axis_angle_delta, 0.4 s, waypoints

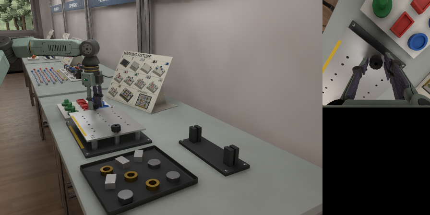R 667 67 945, 0 0 -100, 88 48 0, 41. Base. Camera 179 -1015 1305, 59 74 -31, 78 -63 0

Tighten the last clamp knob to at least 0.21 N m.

position: 0.0 0.0 0.0; rotation: 0.46 0.15 0.87 0.1; gripper: 1.9
base: 0.0 0.0 0.0
